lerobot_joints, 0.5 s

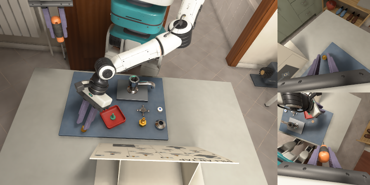R joints 107 39 -84 91 104 -106 -154, 475 -194 310, 0 0 -100, 49 -87 0, 32. L joints 84 2 -103 51 -102 51 -147, 672 -29 67, 43 -19 -88, -40 -92 0, 28. Torso joints 381. Base. Camera 1007 203 811, -60 -7 -79, -28 95 12
{"right_j1.pos": 107.1, "right_j2.pos": 38.6, "right_j3.pos": -84.4, "right_j4.pos": 91.0, "right_j5.pos": 104.0, "right_j6.pos": -105.5, "right_j7.pos": -154.2, "right_grip.pos": 25, "left_j1.pos": 83.7, "left_j2.pos": 1.5, "left_j3.pos": -102.7, "left_j4.pos": 51.1, "left_j5.pos": -102.1, "left_j6.pos": 51.4, "left_j7.pos": -146.8, "left_grip.pos": 22, "t1.pos": 381.2, "forward.pos": 0.0, "left.pos": 0.0, "turn_left.pos": 0.0}

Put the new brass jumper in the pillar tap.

{"right_j1.pos": 107.1, "right_j2.pos": 38.6, "right_j3.pos": -84.4, "right_j4.pos": 91.0, "right_j5.pos": 104.0, "right_j6.pos": -105.5, "right_j7.pos": -154.2, "right_grip.pos": 0, "left_j1.pos": 81.6, "left_j2.pos": 0.5, "left_j3.pos": -103.3, "left_j4.pos": 48.7, "left_j5.pos": -102.7, "left_j6.pos": 49.5, "left_j7.pos": -147.4, "left_grip.pos": 22, "t1.pos": 381.3, "forward.pos": 0.0, "left.pos": 0.0, "turn_left.pos": 0.0}
